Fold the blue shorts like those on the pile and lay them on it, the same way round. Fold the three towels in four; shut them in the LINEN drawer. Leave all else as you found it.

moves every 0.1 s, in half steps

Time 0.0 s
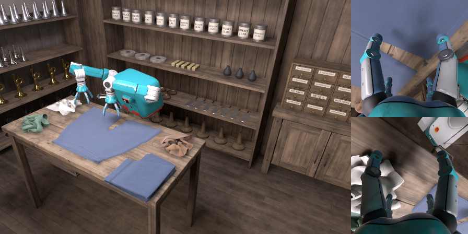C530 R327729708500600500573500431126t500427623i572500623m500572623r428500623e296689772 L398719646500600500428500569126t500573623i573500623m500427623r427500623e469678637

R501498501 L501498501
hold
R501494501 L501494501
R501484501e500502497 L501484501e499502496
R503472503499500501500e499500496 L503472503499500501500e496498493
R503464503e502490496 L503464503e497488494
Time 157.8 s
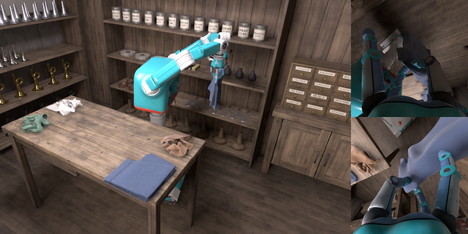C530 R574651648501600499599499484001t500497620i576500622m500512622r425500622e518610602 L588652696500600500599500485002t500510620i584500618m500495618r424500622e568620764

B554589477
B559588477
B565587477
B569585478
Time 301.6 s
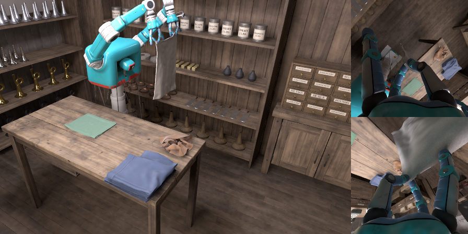C530 R476599667528595487586469459000t500490621i576500622m500503624r425500622e408584640 L504599723528595487586470459001t500503625i585500618m500489624r425500621e480582794

B498577511
B498577515
B497576537
B499576543
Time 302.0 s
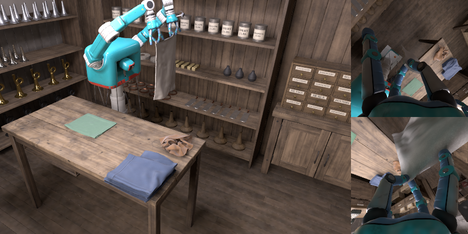C530 R475599667529595487586469459000t500490621i576500622m500503624r425500622e407584641 L502599723528595487586470459001t500503625i585500618m500489624r425500621e479582794

B502576537
B506577516
B512578487
R493496490500502500500 L495496491 B520578477
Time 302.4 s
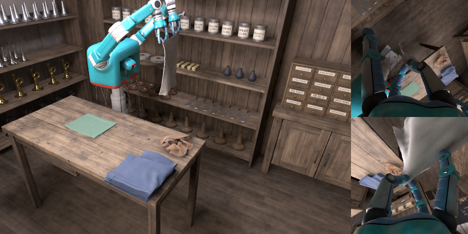C530 R485600677529595490590469468000t500490621i576500622m500503624r425500622e419584642 L507600735529595490590470468001t500503625i585500618m500489624r425500621e475582802

R492494497 B530578477
B540577477
B549576477
B557575477
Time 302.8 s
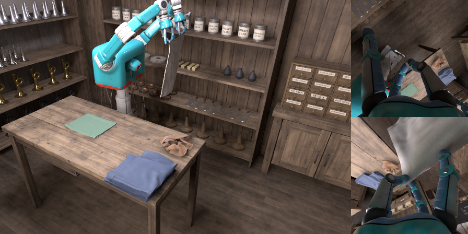C530 R498599672530595489589469468000t500490621i576500622m500503624r425500622e433584637 L519599730529595490590469468001t500503625i585500618m500489624r425500621e489582797

B563574476
B568573476
B571572476
B574570476
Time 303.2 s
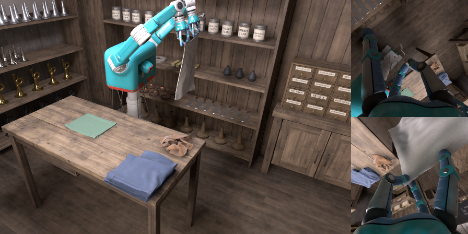C530 R523599663530595490589469468000t500490621i576500622m500503624r425500622e458584628 L544599721529595490590469468001t500503625i585500618m500489624r425500621e513582788

B573569476
B570568476
L494496503 B566567476
B560566476
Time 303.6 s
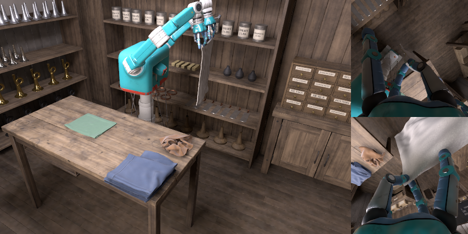C530 R549599653529595490589469468000t500490621i576500622m500503624r425500622e483584619 L570599711529595490590470468001t500503625i585500618m500489624r425500621e539582779

R494496500 B552565476
B543565476
B534565476
B522564476
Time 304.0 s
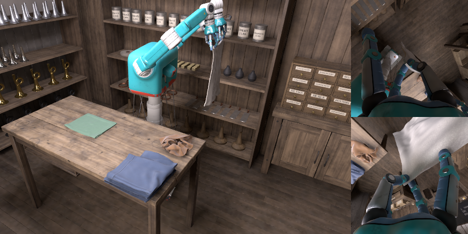C530 R564599647529595490589469468000t500490621i576500622m500503624r425500622e498584613 L586600705529595490590470468001t500503625i585500618m500489624r425500621e554582773

B512564475
B508564471
B507563475
B506562489
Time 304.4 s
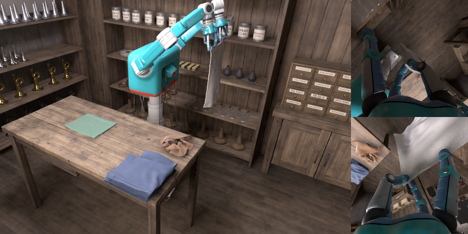C530 R559599641529595488587468462000t500490621i576500622m500503624r425500622e493584612 L585599698528595488587469462001t500503625i585500618m500489624r425500621e560582768

B507561483
L501498504 B509561468
B510561456
B510560444
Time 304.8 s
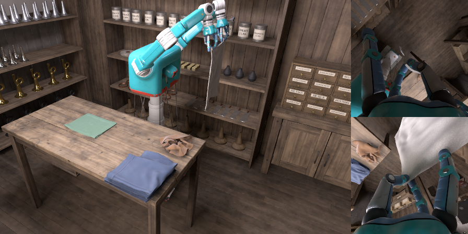C530 R559599638528595487586469459000t500490621i576500622m500503624r425500622e491584611 L586599694528595487586469459001t500503625i585500618m500489624r425500621e563582764

R497498497 L499500499500502500500 B510559435
B510557440
B511555435
L501496504 B512554417
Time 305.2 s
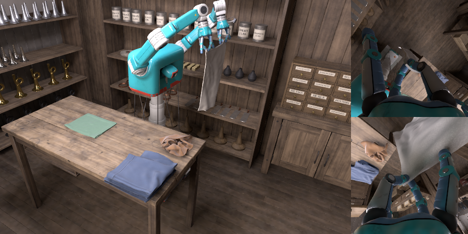C530 R550599627526595483579469448000t500490621i576500622m500503624r425500622e479584609 L585599679525595483579470447001t500503625i585500618m500489624r425500621e571582752

L497496497 B511552409
B509550403
R499498499 L500498500 B508547398
B507544397
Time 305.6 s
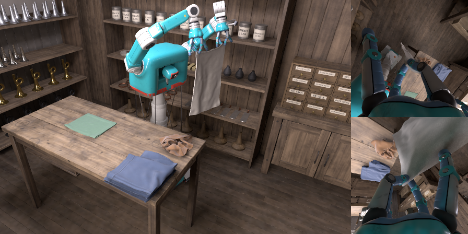C530 R535599613522595478567469433000t500490621i576500622m500503624r425500622e461584609 L579599656522595479567470433001t500503625i585500618m500489624r425500621e580582731

B506541395
R499498499 B506538392
L497498500 B506535395
B506531395
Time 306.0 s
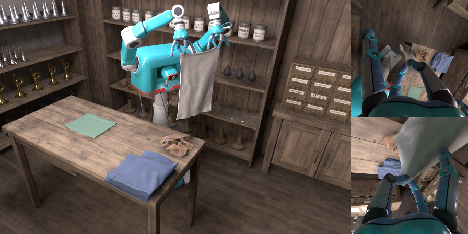C530 R512599601517595473549469419000t500490621i576500622m500503624r425500622e440584615 L565599632516595474549469418000t500503625i585500618m500489624r425500621e584582704

B507528393
B507524396
B508521396
R499496501 B509517399
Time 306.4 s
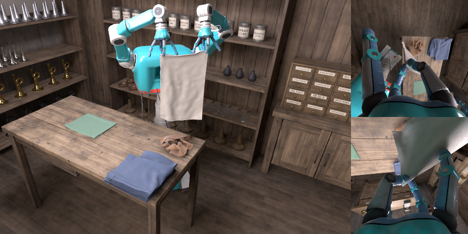C530 R485599595509595470526469409000t500490621i576500622m500503624r425500622e419584628 L544599611509595471526470408000t500503625i585500618m500489624r425500621e582582676

B510514401
B511511402
B511508405
B512505408
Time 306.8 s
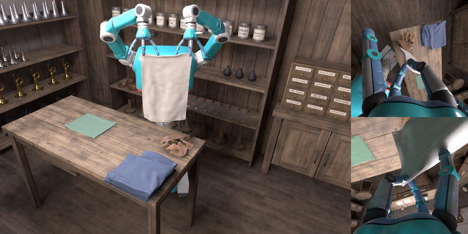C530 R458599595501595469503469405000t500490621i576500622m500503624r425500622e403584643 L520599596501595470502470405000t500503625i585500618m500489624r425500621e572582649

B512502413
B512500419
B512497423
B512495431
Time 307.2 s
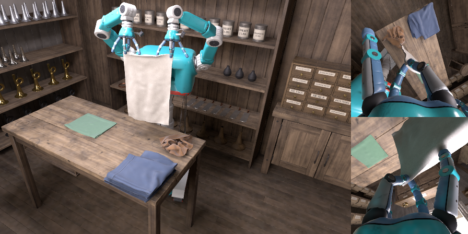C530 R434599600494595469480469407000t500490621i576500622m500503624r425500622e392584660 L495599587494595470480470407000t500503624i585500618m500489624r425500621e558582626

B511492438
B510490446
B509488454
R500498500 B508486464
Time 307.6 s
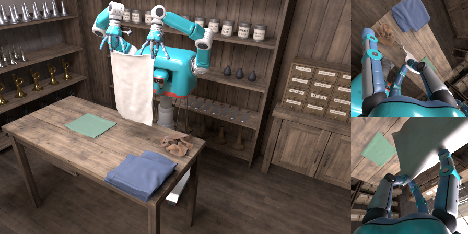C530 R416599608488595471463469413000t500490621i576500622m500503624r425500622e386584675 L472599583488595472462470412000t500503624i585500618m500489624r425500621e542582609

B507484469
B505482476
B503481481
B502480483
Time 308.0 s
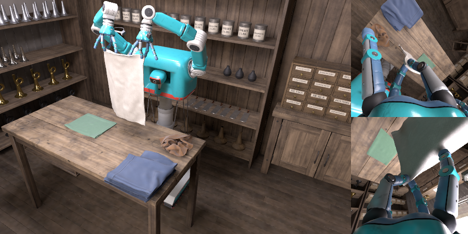C530 R406600611485595473454469417000t500490621i576500622m500503624r425500622e383584681 L460600581486595473454470417000t500503624i585500618m500489624r425500621e533582601

L505494506 B501479485
B500478489
hold
hold
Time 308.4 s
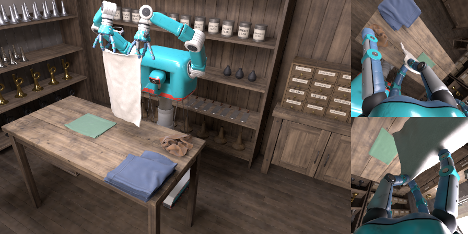C530 R405599613485595473452469418000t500490621i576500622m500503624r425500622e383584683 L458599581485595474452470418000t500503624i585500618m500489624r425500621e530582599

R503496503
L501498501
R500498500
hold
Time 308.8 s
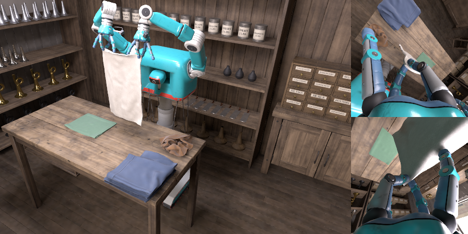C530 R404599613484595473452469418000t500490621i576500622m500503624r425500622e383584684 L457600581485595474451470418000t500503624i585500618m500489624r425500621e530582599

hold
hold
hold
L500498500500498500500
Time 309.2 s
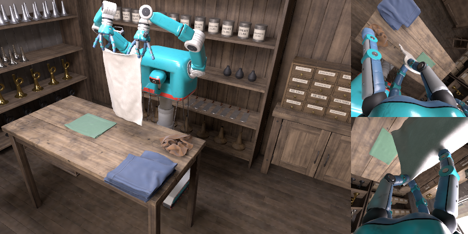C530 R404599614484595473452469418000t500490621i576500622m500503624r425500622e383584684 L457599582485595474451470418000t500503624i585500618m500489624r425500621e530582599

L501498501500500500500 B500500500
hold
L501496504
hold
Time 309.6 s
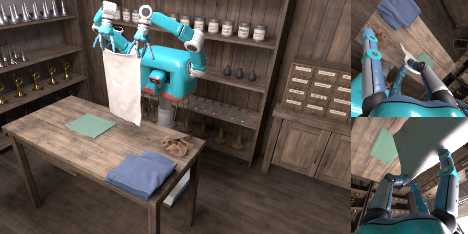C530 R404599614484595473451469418000t500490621i576500622m500503624r425500622e383584684 L457599582485595474451470418000t500503624i585500618m500489624r425500621e530582599

hold
hold
hold
hold
